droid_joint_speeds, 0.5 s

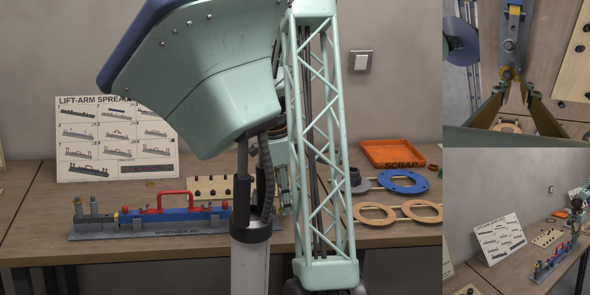R joints 27 26 121 -18 35 -74, 555 -333 45, -9 -15 -99, 88 -48 0, 26. Torso joints 17. Base. Camera -490 549 869, 77 -48 -42, -53 -85 0

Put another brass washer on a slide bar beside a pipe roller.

[-0.09, -0.25, -0.17, 0.00, 0.43, 0.01, 1.00, 0.000, 0.000, 0.000, 0.000]
